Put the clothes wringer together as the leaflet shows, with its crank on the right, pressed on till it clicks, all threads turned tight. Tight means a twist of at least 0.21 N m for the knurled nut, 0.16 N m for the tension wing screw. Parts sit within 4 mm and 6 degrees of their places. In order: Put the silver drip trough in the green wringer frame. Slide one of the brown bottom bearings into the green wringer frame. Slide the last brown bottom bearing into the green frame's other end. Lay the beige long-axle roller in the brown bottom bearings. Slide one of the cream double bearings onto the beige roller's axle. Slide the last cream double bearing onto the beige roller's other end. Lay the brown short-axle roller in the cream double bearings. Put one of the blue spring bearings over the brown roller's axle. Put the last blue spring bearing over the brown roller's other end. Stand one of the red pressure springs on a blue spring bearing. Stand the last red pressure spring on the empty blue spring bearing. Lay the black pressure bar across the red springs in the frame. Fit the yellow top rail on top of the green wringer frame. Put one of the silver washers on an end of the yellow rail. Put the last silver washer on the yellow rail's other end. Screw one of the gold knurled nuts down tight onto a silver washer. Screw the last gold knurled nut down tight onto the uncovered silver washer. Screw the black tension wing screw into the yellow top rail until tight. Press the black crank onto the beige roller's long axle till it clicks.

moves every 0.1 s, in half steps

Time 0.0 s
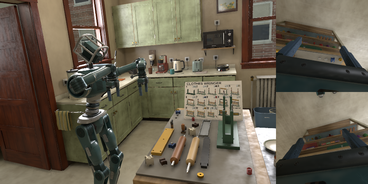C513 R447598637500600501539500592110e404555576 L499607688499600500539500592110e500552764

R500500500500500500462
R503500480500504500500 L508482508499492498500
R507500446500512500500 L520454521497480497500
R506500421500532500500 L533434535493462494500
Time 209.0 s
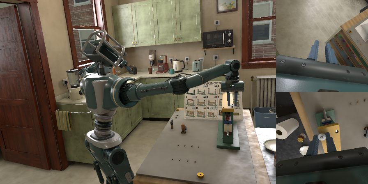C513 R618600541500600500407500536021e546560527 L476568758559577526541500409020e379559722

R500516500
R500508500
R500504500
hold
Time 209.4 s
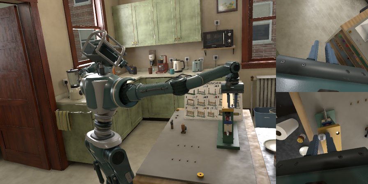C513 R618601541500600500407500536021e545561526 L476568758559577526541500409020e379559722

hold
hold
R500500500500500500517
hold
hold
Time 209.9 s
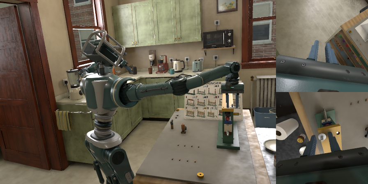C513 R618601541500600500407500536038e545561526 L476568758559577526541500409020e379559722

hold
R500482500
R500454500
R496436509500484500500
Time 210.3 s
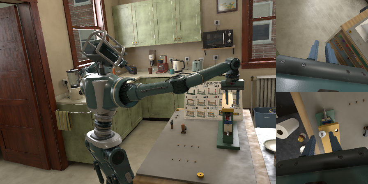C513 R618595542500600500406500534038e546559527 L476568758559577526541500409020e379559722

R486438523500456500500
R475456537500434500500
R468480548500424500500
R465496553500422500500e490500481
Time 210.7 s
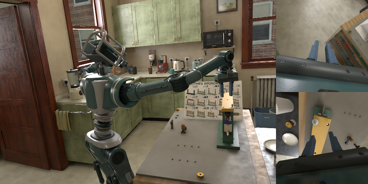C513 R612587551500600500401500485038e545556527 L476568758559577526541500409020e379559722

R464500555500422500500
R462502555500422500500
R464502557500420500500
R464500555500420500500
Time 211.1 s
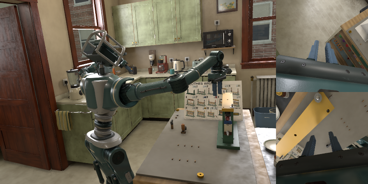C513 R604587563500600500427500431038e544557524 L476568758559577526541500409020e379559722

R464500555500422502500
R462500555500422502500
R464500557500422500500
R464502555500422500500e504492509
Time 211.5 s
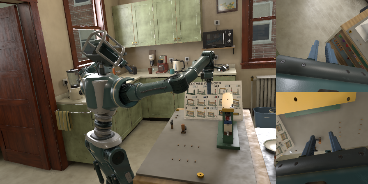C513 R596587575500600499479500402038e545557525 L476568758559577526541500409020e379559722

R464504555500420500500
R464512555500422500500
R462528557500422502500
R464550555501426502500
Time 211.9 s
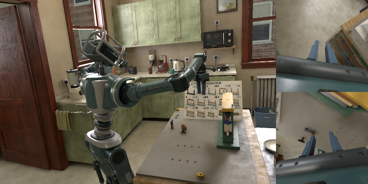C513 R588592588500600499538499407038e546557528 L476568758559577526541500409020e379559722

R470576550502436500500
R474592541500450500500
R478596532500462500500e505522503
R484582523502472500500e503514503
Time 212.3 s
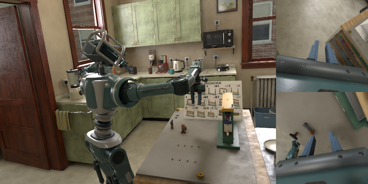C513 R583609595500600499566499425038e547562529 L476568758559577526541500409020e379559722

R490556514502482500500
R494530509500490500500
R497512503
hold
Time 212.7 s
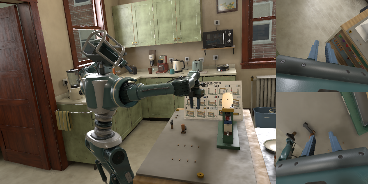C513 R581618597500600500573500431038e548563530 L476568758559577526541500409020e379559722

hold
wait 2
B504502502
B514507508
R501500502 B527514516
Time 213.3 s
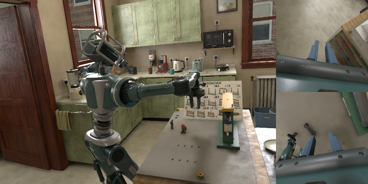C513 R582617600500600500573500432038e550563533 L475568760558576527542500409020e379559724

B539520523
B547524527
B549525528
B545523527
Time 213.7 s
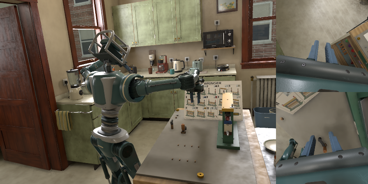C513 R590617633500600500578500438038e563563563 L471569784556577531549500413020e377559739

B537519522
B525513515
B510506506
hold
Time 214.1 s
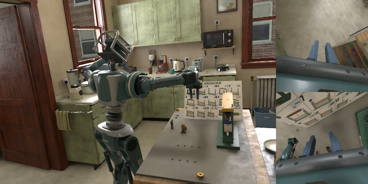C513 R594618653500600499581500442038e570563581 L467569798555577534553500415020e376559749

hold
hold
hold
hold
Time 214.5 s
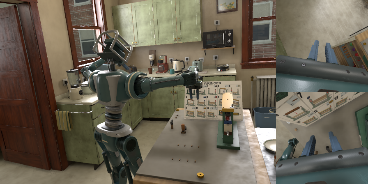C513 R593617651500600500581500441038e569563580 L467568796555577534553500415020e376559748

hold
hold
hold
R497470505500492500500
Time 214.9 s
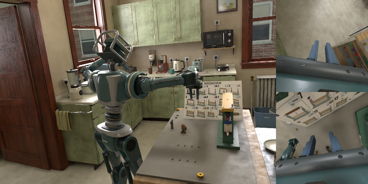C513 R593617652500600500581500441038e569563580 L467568797555577534553500415020e376559748

R489442512500480500500
R477448527500460500500
R466472539500440500500
R462488547500428500500
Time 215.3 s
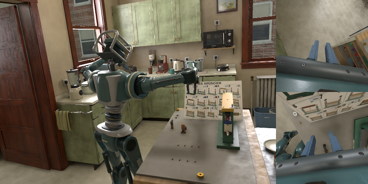C513 R589608657500600500594500467038e570560585 L467568797555577534553500415020e376559748

R460498546498428500500
R460500546498428500500e505490538
R460500546500428500500e504490536
R460500546500428500500e503494538
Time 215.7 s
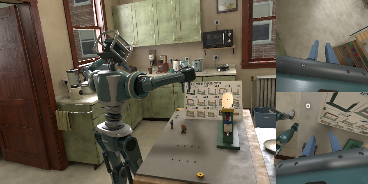C513 R581607666501600499599500515038e571558593 L467568797555577534553500415020e376559748

R460502546500428500500e503496540
R460502546500428502500
R462502547500430502500
R462504547500430500500
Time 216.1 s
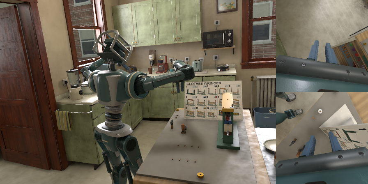C513 R571608678500600499572501569038e572558603 L467568797555577534553500415020e376559748

R463512545500432500500
R471544534500446500500
R482576523502464500500
R491594510502482500500e504534511
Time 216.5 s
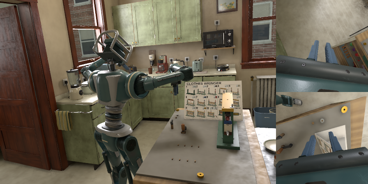C513 R565617686500600500538500592038e572562610 L467568797555577534553500415020e376559748

R498598501e503534507
R498596500e501534502
R500588500
R502564500500500500500
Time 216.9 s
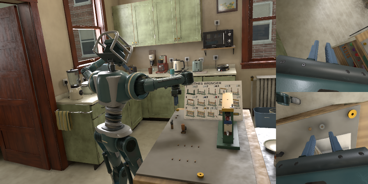C513 R564638686500600500536500593038e572569612 L467569797555577534553500415020e376560749

R500540500
R500520500
R500506500
hold
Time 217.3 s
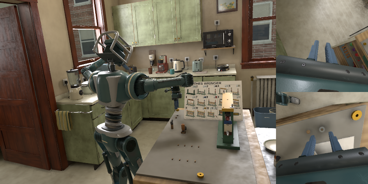C513 R564643686500600500536500593038e572572613 L467568797555577534553500415020e376559749

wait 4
R500498498
hold
R500500500
hold
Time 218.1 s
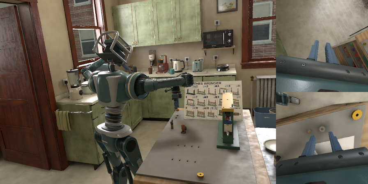C513 R565643686500600500536500593038e572572612 L467568797555577534553500415020e376559749

R500504500
R500518500
R500534500
R502546500
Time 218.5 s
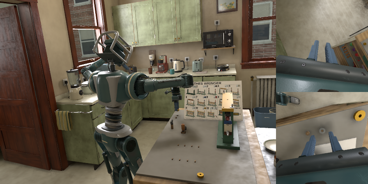C513 R565648686500600500536500593038e572574613 L467568797555577534553500415020e376559749

R502552500
R500544500
R500534500
R500520502
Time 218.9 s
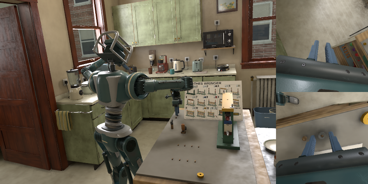C513 R565657685500600500536500593038e572578614 L467568797555577534553500415020e376559749

R500512502
R500506500
hold
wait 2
R500498500500500500497
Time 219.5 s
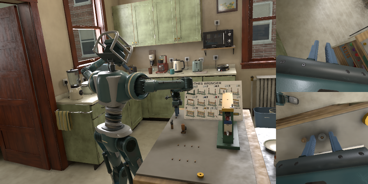C513 R565658686500600500536500593038e571579615 L467568797555577534553500415020e376559749

R500498500500500500496
hold
R500500500500500500497
hold
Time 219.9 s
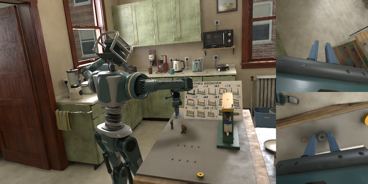C513 R565658686500600500536500593031e572579614 L467568797555577534553500415020e376559749

R500500500500500500497
hold
R500500500500500500497
hold
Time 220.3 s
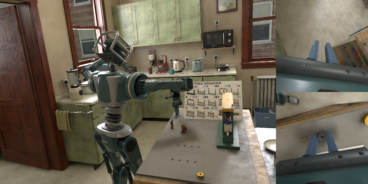C513 R565658686500600500536500593025e572579614 L467568797555577534553500415020e376559749

R500500500500500500497
hold
R500500500500500500497
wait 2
R500494500
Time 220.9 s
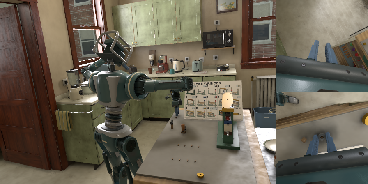C513 R565658686500600500536500593021e572579614 L467568797555577534553500415020e376559749

R500480500
R500450500
R500416500
R500388500
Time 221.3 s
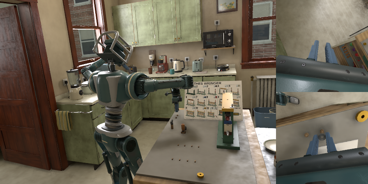C513 R565647686500600500536500593021e572574613 L467568797555577534553500415020e376559749

R500372500e500442490
R500366500e497440495
R500364500e494442499
R500364498e491446502
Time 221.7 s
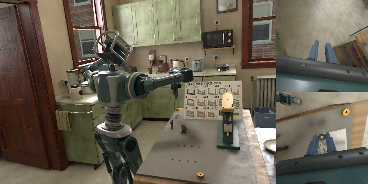C513 R565618686500600500536500593021e572562610 L467569797555577534553500415020e376559749

R500364500e489444504
R500366500e486442509
R500364500
R505368495498504500500e479440511
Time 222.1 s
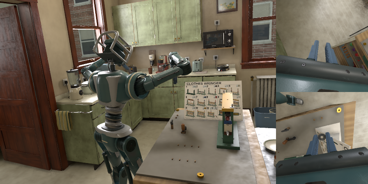C513 R565588686500600500536500593021e569549612 L467568797555577534553500415020e376559749

R513374487498510500500e469424501
R535404463500524500500e468422472
R568450430500544500500e484456439
R592486407500558500500e501496426
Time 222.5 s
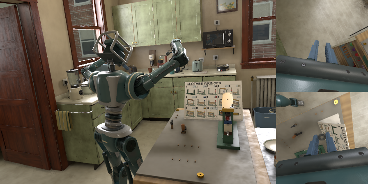C513 R573567677500600500553500585021e563535606 L467568797555577534553500415020e376559749

R599500402500562500500e507516428
R597502404500562500500e505520435
R597502404500562500500e502518447
R597500404500564500500e500516457
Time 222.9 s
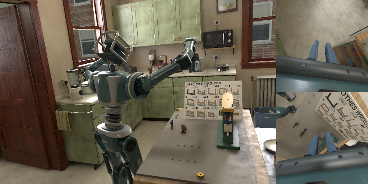C513 R595567656500600500586500551021e564539592 L467568797555577534553500415020e376560749

R597500404498562500500e499512469
R597500404499562498500
R596500406499562498500
R592500409500560500500
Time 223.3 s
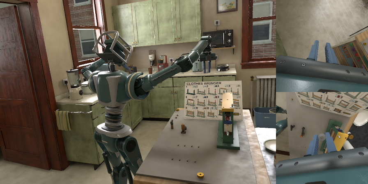C513 R616567634500600500600500506021e565542587 L467568797555577534553500415020e376559749

R583502419500554500500
R575508427498546500500
R559538444499536498500
R542574463499526498500
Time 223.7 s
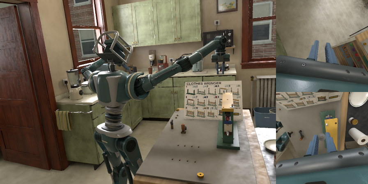C513 R631571618499600501595501470021e566543592 L467568797555577534553500415020e376559749

R525596479498514500500
R510598494
R500576502
R497548503
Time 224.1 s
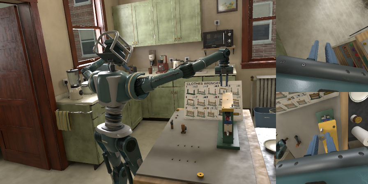C513 R634590615499600500593501464021e568552585 L467568797555577534553500415020e376559749

R500522502
hold
hold
hold
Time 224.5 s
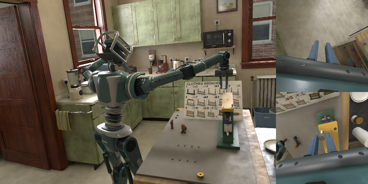C513 R634593615499600500593500464021e568553584 L467568797555577534553500415020e376559749

R500510500e500496492 Le497492497
R500520500
R500524500
R500520500
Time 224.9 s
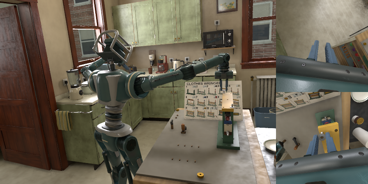C513 R634597615500600500593500464021e568554582 L467568797555577534553500415020e376558748

R500514500
R500510498
hold
hold
hold
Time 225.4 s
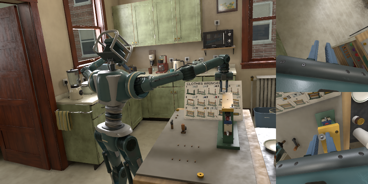C513 R635599616500600500593500464021e568555582 L467568797555577534553500415020e376558748

R500506500498500500500
R498514500
R499514498
R500508498
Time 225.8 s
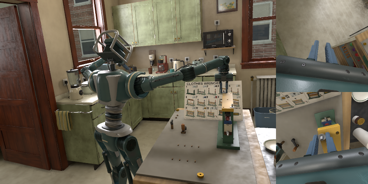C513 R634601615500600499593500464021e568555581 L467568797555577534553500415020e376558748

hold
hold
R500500500500500500524
hold
hold
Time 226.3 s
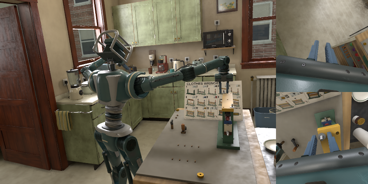C513 R635601615500600499593500464035e568555581 L467568797555577534553500415020e376558748

hold
hold
hold
R500496500
R500468500
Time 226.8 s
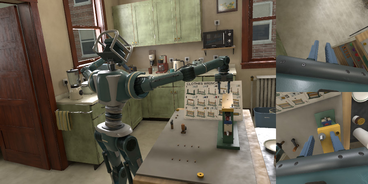C513 R634601615500600499593500464045e568555581 L467568797555577534553500415020e376558748

R497436503500498500500
R490412518500488500500
R477406536500478500500
R454438571500466500500
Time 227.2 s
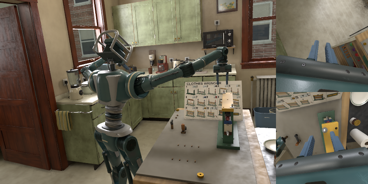C513 R632584619500600499596500473045e568549586 L467568797555577534553500415020e376558748

R435478600500456500500
R426498614500452500500
R425502616500452502500e499484529
R425502618500452502500
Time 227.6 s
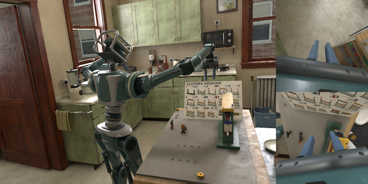C513 R617581643500600499600500507045e568546590 L467568797555577534553500415020e376558748

R425500618500452500500
R425502616502452500500
R426502614501452502500
R426500614501452502500
